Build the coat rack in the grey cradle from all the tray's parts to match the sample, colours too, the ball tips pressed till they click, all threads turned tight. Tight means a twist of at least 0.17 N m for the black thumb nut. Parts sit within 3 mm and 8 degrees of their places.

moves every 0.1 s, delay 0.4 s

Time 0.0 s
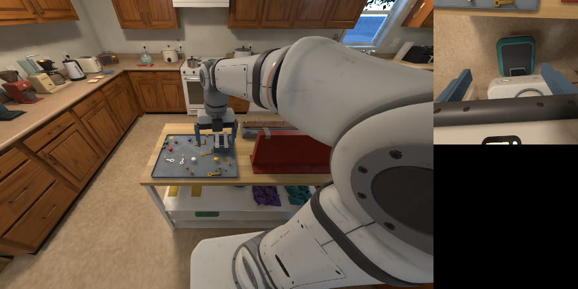C544 R498590346500600499599500512110e534517262

hold
B500500502
B500500506
B500500513
B500500523
B500500532
R499500500 B500500540
R499500500 B501500549
B501500557
B500500565
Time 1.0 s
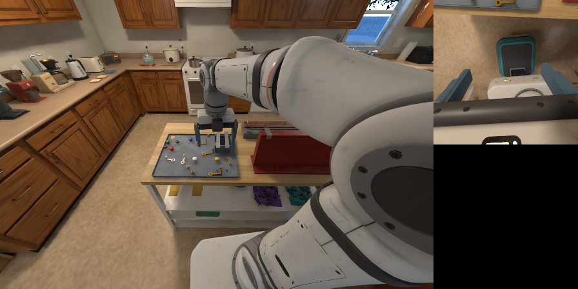C544 R498590346500600499599500512110e533517262

B500500573
B500501580
R499500500 B500501587
R499500500 B500500595
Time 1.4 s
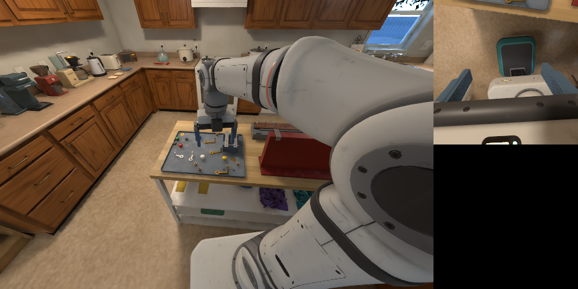C544 R498590346500600499599500512110e534517262

B502501603
B503502608
B501500610
B499499613
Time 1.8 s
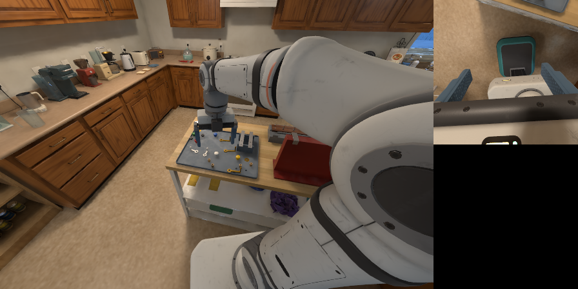C544 R498590346500600499599500512110e534517261

B500503614
R495502503 B499503616
R498501501500499500500 B497500617
B500504617
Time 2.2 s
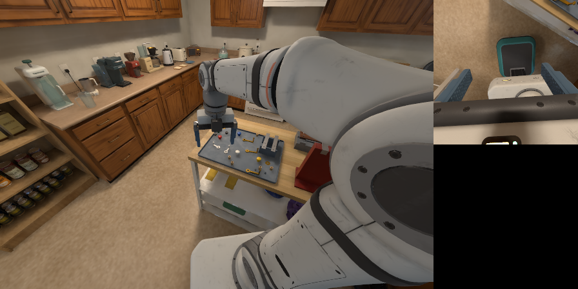C544 R498590346501600499599499512110e534517261

R498501501500500500500 B502507615
B498501607
R508497495 B498501612
B502507607
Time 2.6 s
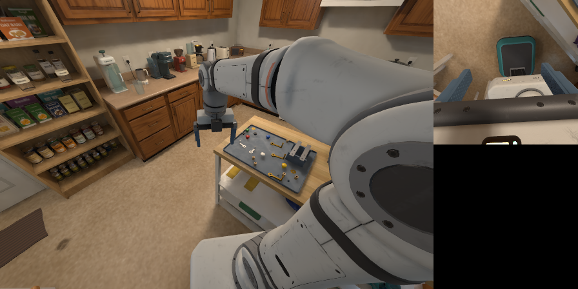C544 R498591346501600499599499512110e535517261

B500504604
B497499601
B500503601
B501507596
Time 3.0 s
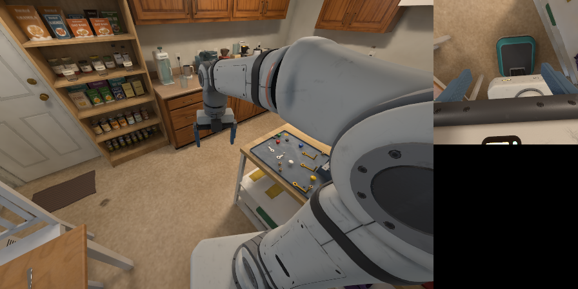C544 R497590346500600500599500512110e531517263

B498500587
R510497496 B497500589
B500505584
B498503581
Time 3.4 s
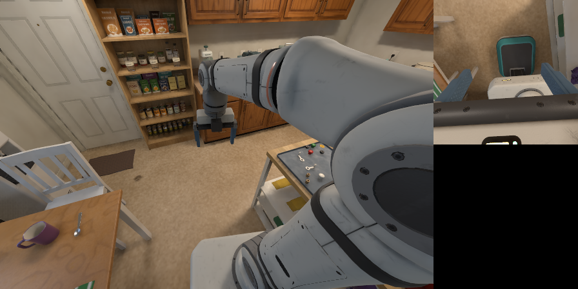C543 R497589346499600500599501513110e531517263

B496500577
B499504573
B499505568
B498502561
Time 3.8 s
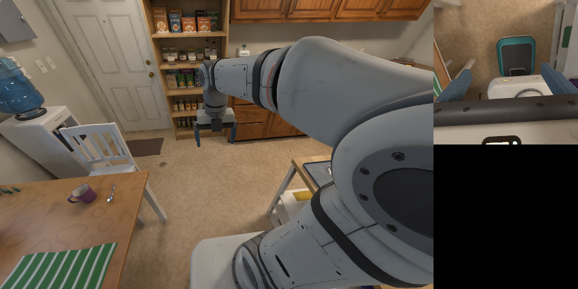C544 R498590346500600500599500513110e534517262

B498503558
B500505549
B499504543
R501500500 B499503537
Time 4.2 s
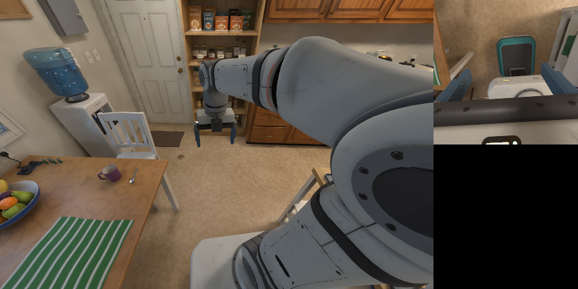C544 R498591346501600499599499512110e535517261

B500504529
B501504521
hold
R503499500
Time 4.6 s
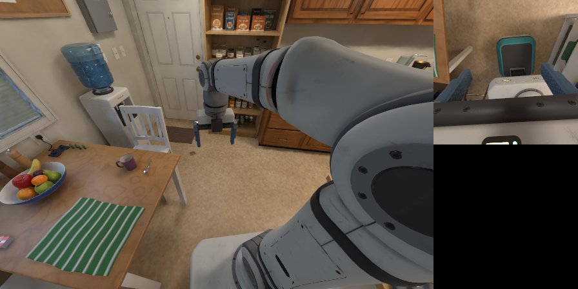C544 R498591346501600499599499512110e535517261

hold
hold
B500500500
B501500499
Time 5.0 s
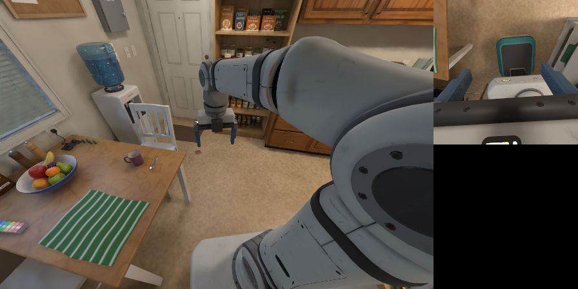C544 R498590346501600499599500512110e534517261

B503500498
B506500496
B508500493
B510500490
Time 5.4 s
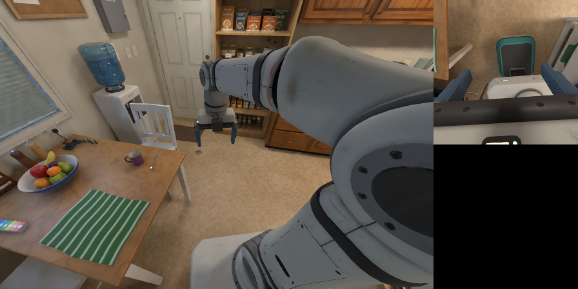C544 R498590346500600499599500512110e534517262

B513500486
B515500482
B517499477
B519499474
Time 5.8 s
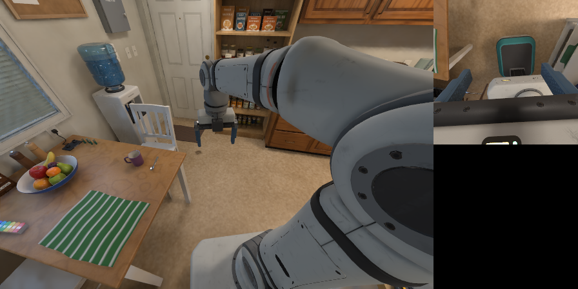C544 R498590346500600499599500513110e533517262

B521499471
R501500501 B523499469
B525498466
B528498463
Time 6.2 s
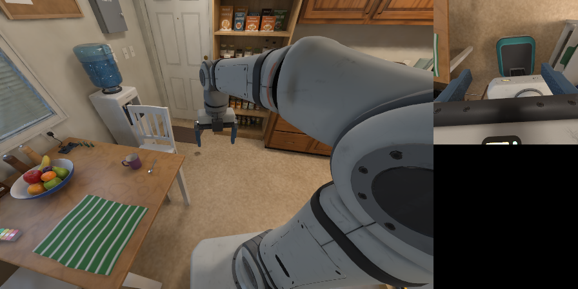C544 R498590346500600499599500513110e533517262

B530497461
B532497460
B534497459
B536496460
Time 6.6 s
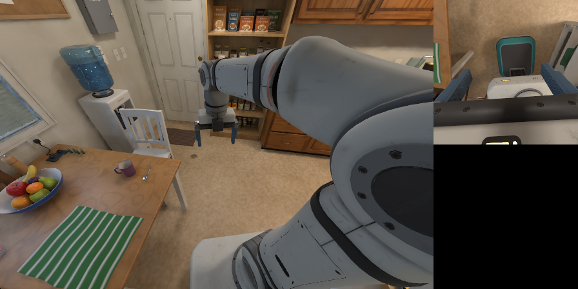C544 R498590346500600500599500513110e533517262

B538496460
B540496460
B542495461
B544495460
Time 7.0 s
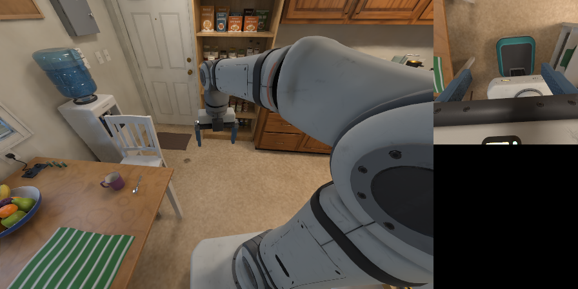C544 R498590346500600500599500513110e534517262

B545495462
B547495462
B548495463
B549495464
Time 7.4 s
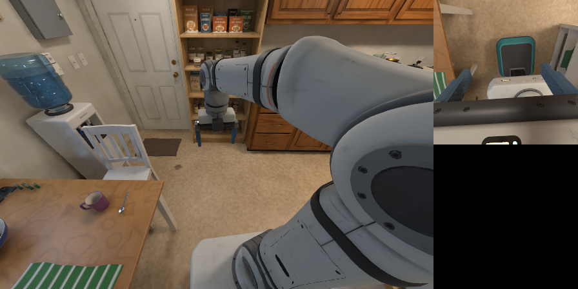C544 R498590346500600500599500513110e534517262

B550495465
B551495466
B553494466
B554495466
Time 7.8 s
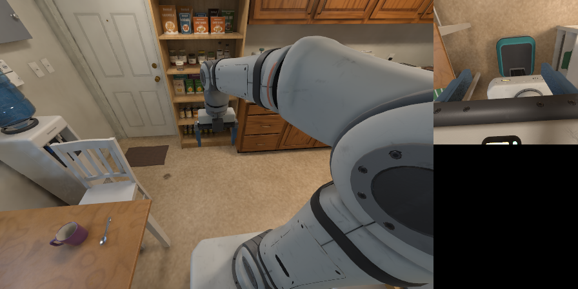C544 R498590346500600500599500512110e534517265

B555495465
B556495463
B557494461
B558494460
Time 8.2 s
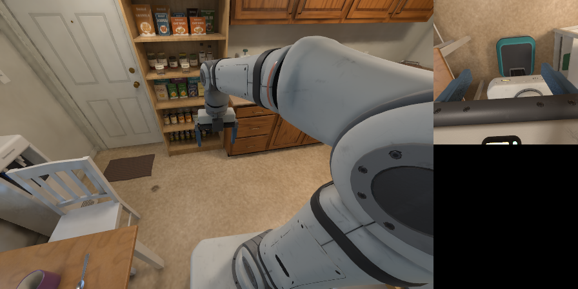C544 R498590346500600499599500513110e533517265

B559494458
B560494458
B560494458
B561494458
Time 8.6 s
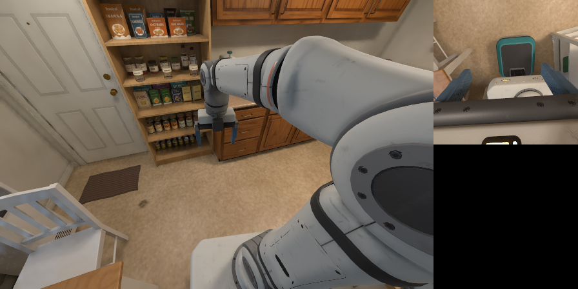C544 R498590346500600499599500512110e533517262

B561493458
B562493459
B562493459
B563493460
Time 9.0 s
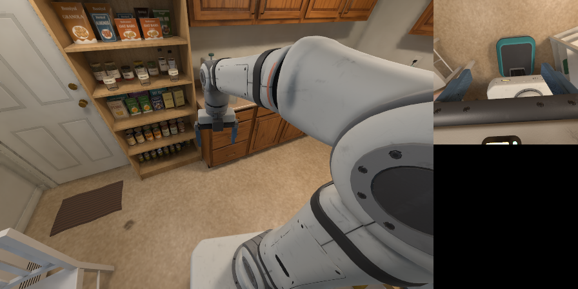C544 R498590346500600499599500512110e533517262

B562493459
B562493459
B562492458
B563492459
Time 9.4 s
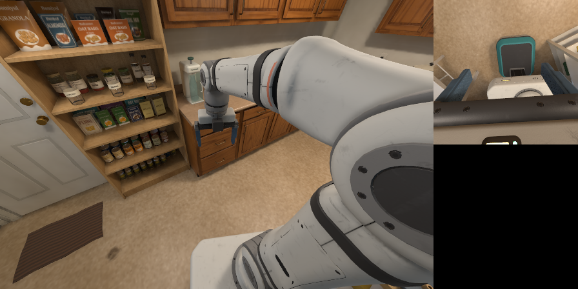C544 R499590346500600500599500512110e534517262

B563492460
B562492461
B562492461
B562492461
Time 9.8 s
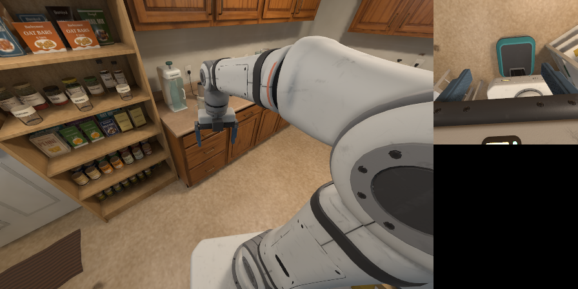C544 R499590346500600500599500512110e534517262

B561492461
B560492462
B559492463
B559492465
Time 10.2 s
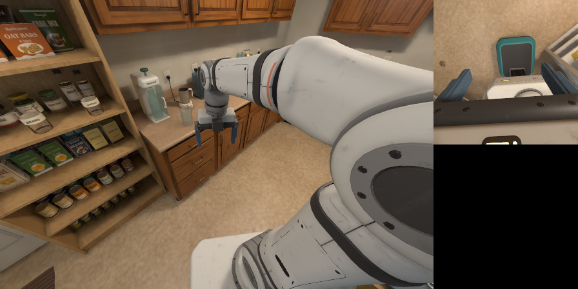C544 R499590346500600499599500513110e534517262

B557492465
B556492466
B554492466
B553491467
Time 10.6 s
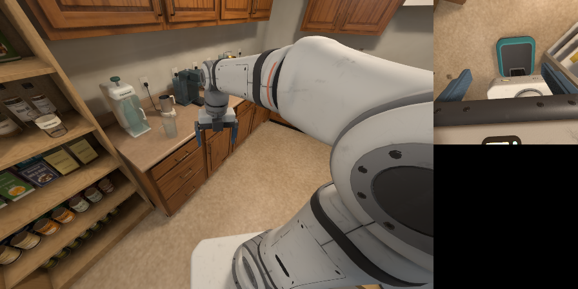C544 R499590346500600500599500512110e534517262

B551491468
B549491470
B547491471
B546491472
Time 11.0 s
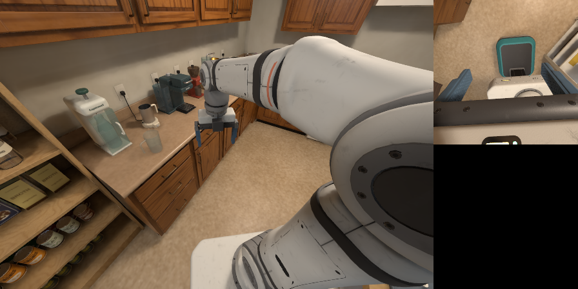C544 R499590346500600499599500512110e533517265

B544491474
B542491476
B540491477
B539491479
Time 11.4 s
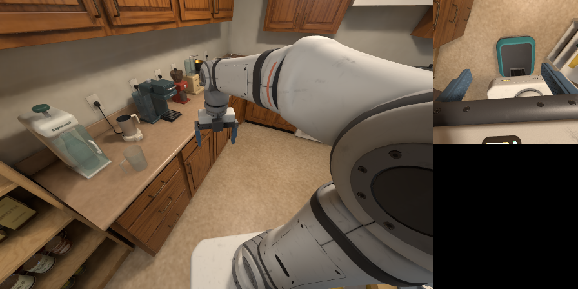C544 R498590346500600499599500512110e534517262

B537491480
B534491482
R499500499 B531491484
B529491487
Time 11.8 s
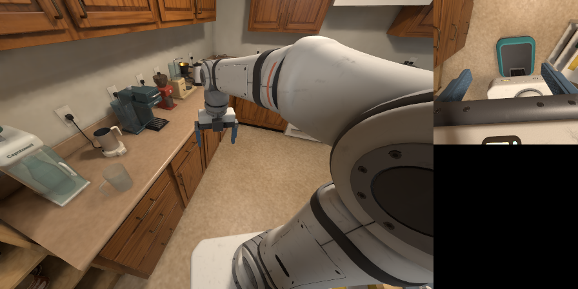C544 R498590346500600499599500512110e533517264

B527491488
B525491490
B523491492
B521491494
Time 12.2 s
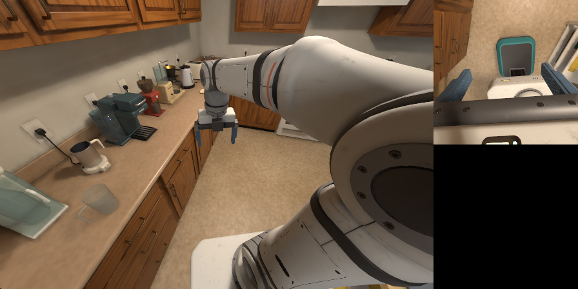C544 R498590346500600499599500512110e534517262

B518491496
B515491498
B513490499
B512490499
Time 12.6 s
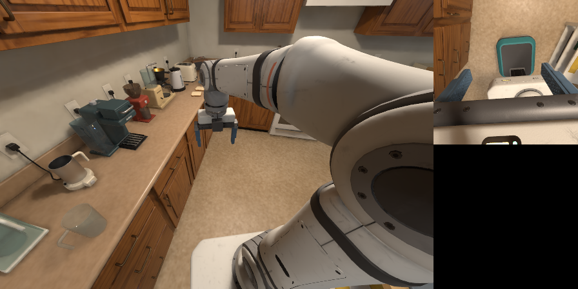C544 R498590346500600499599500512110e534517262

B509490499
B507490500
B505490499
B502490499
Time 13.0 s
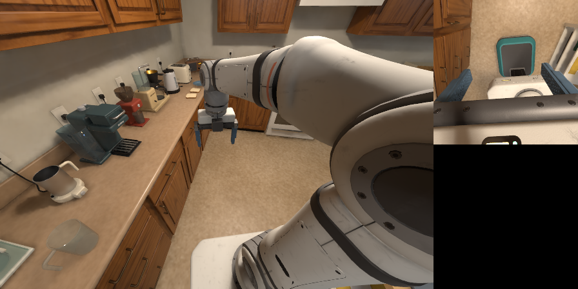C544 R498590346500600499599500513110e534517262

B500490499
hold
B500490498
B501490496
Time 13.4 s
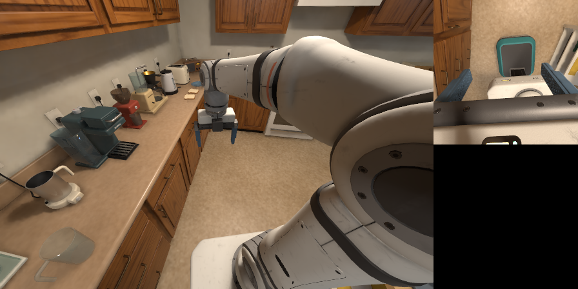C544 R498590346500600499599500512110e534517262

B504490494
B506490491
B508490491
B510490491
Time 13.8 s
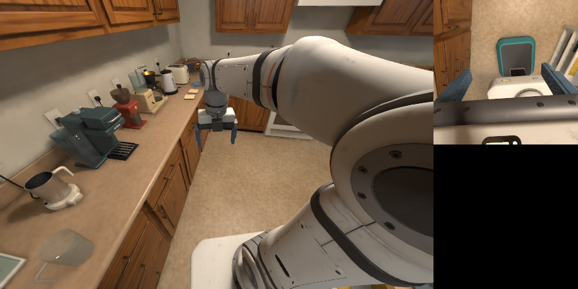C544 R498590346500600500599500513110e533517262

B512490490
B515490491
B517490491
B519490490
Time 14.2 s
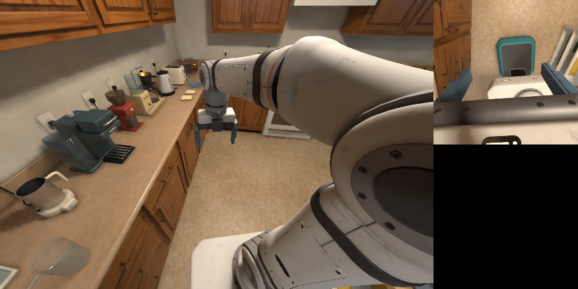C544 R498590346500600499599500513110e533517262

B521491490
B523491490
B526491490
B527491488
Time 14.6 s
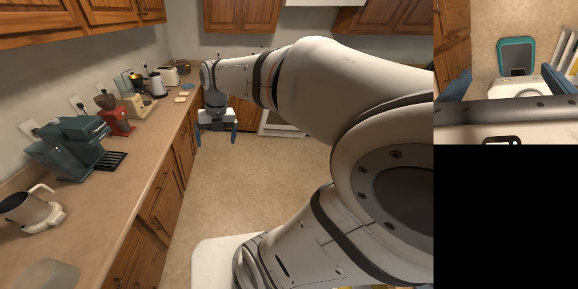C544 R498590346500600500599500513110e533517263

B529492486
B531492484
B534492482
B536492481
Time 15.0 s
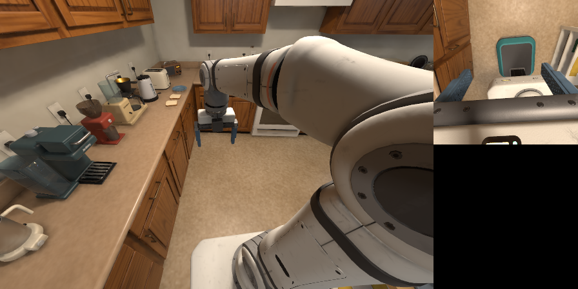C544 R498590346500600499599500513110e533517263

B537492480
R501500500 B539492477
B541492475
B543492473
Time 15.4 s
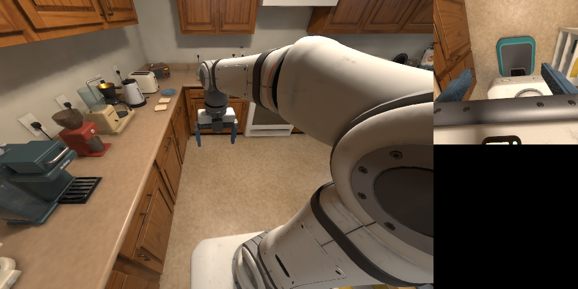C544 R498590346500600499599500513110e533517262

B545493473
B546493471
B548493469
B549493467
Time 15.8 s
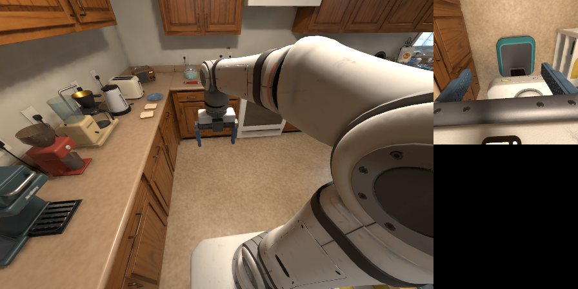C544 R499590346500600500599500512110e534517262

B550493465
B551493463
B553492462
B555492461
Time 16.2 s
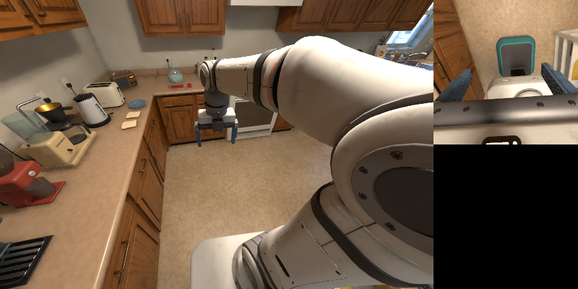C544 R499590346500600500599500513110e533517264

B555493460
B556493460
B557492458
B559492456
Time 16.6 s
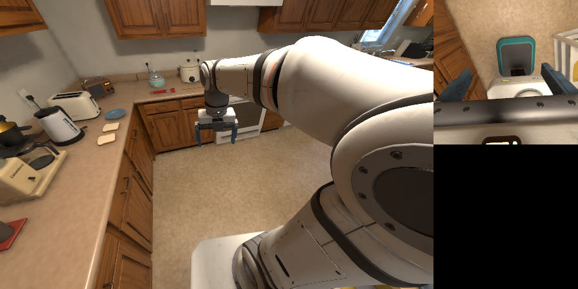C544 R499590346500600500599500512110e533517265

B559492457
B560492456
B561492455
B562492455
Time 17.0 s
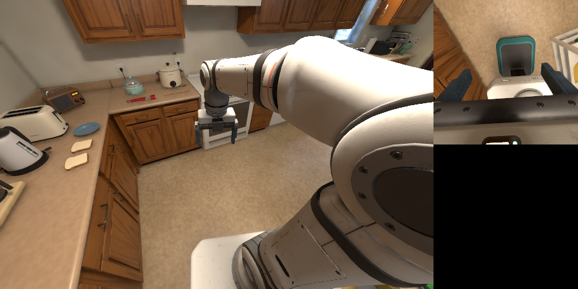C544 R499590346500600500599500512110e534517262

B562492455
B563491454
B563491454
R501500501 B563491454
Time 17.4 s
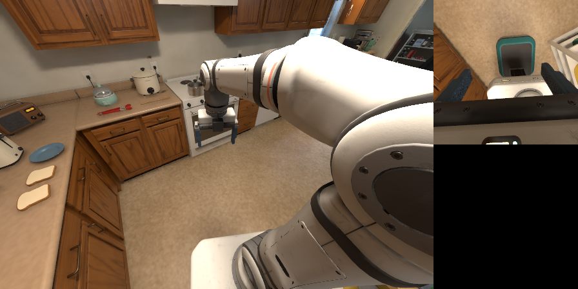C544 R499590346500600500599500512110e534517262

B563491454
B564490454
B564491455
B564491455
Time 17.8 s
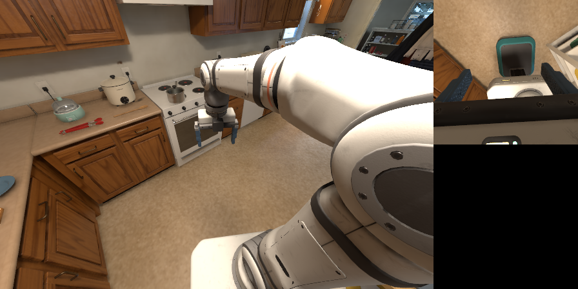C544 R498590346500600499599500512110e533517262

B564490455
B564490454
B563490455
B563490455
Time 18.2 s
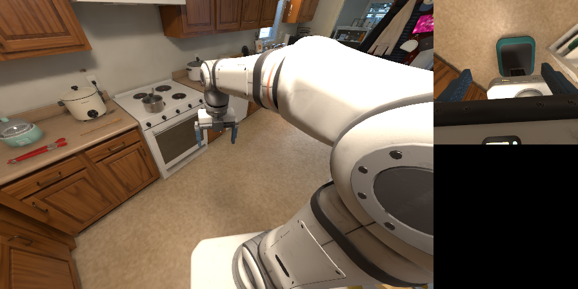C544 R498590346500600499599500513110e533517262

B562489455
B561489456
B559489456
B559489457
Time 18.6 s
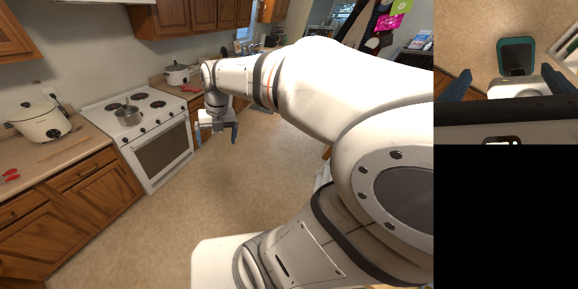C544 R499590346500600499599500513110e534517262

B558489457
B556489459
B555489460
B554488461
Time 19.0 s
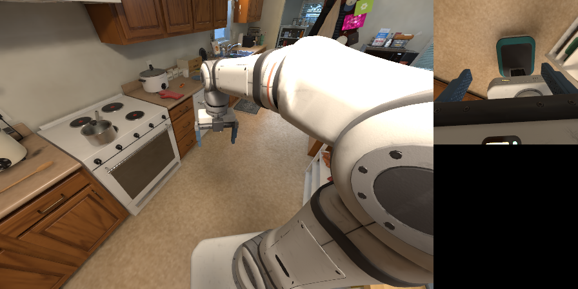C544 R499590346500600499599500513110e534517262

B553488461
B551488462
B550488464
B548487465
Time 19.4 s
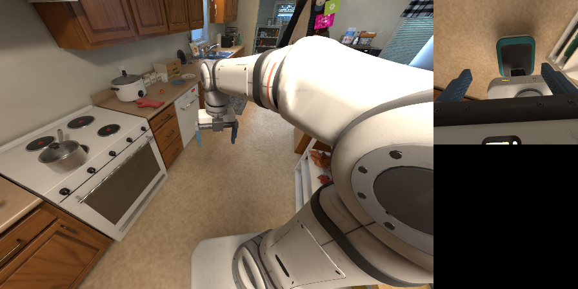C544 R499590346500600499599500512110e534517262

B546487466
B545487468
B544487470
B542486470
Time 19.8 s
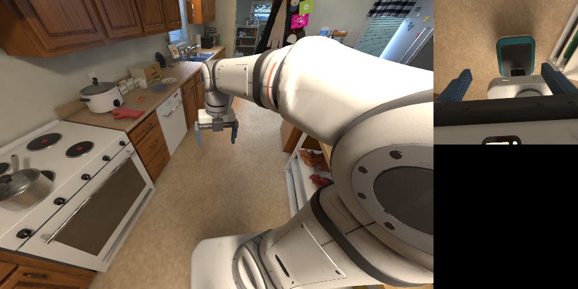C544 R499590346500600500599500512110e534517262

B539487472
B537486474
B536486476
B535486477
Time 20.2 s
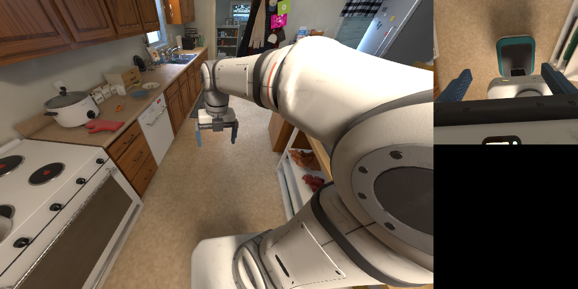C544 R499590346500600499599500512110e534517262

B533486480
B531486482
R499500499 B529485483
B527485485
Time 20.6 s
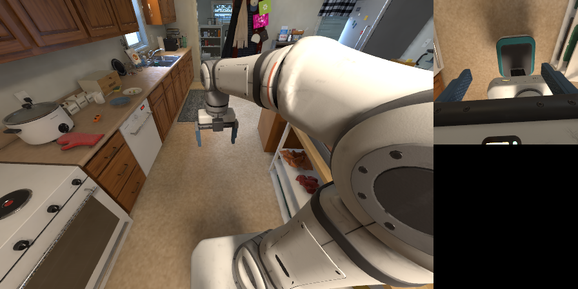C544 R499590346500600499599500512110e534517262

B525485486
B524485489
B523485491
B521485494
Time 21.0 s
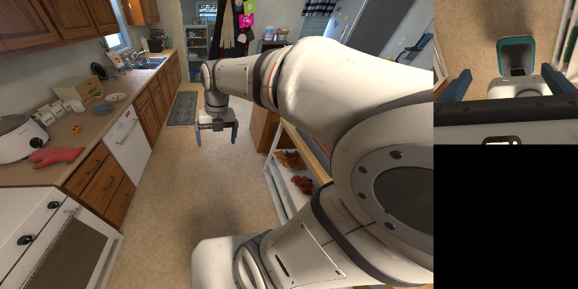C544 R498590346500600499599500512110e533517262

B519485495
B517485498
B515485500
B513485502
